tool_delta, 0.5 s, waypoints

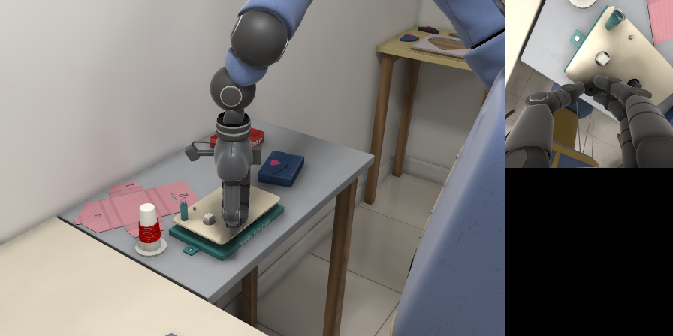R -30 591 857, 0 100 1, 5 -1 100, 14, tips 0 -18 176, 15 18 177, -15 19 177. Camera 653, 0 49 87, 100 -1 0

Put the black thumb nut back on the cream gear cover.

R501501501500500613487t500513495i500490497m500489496
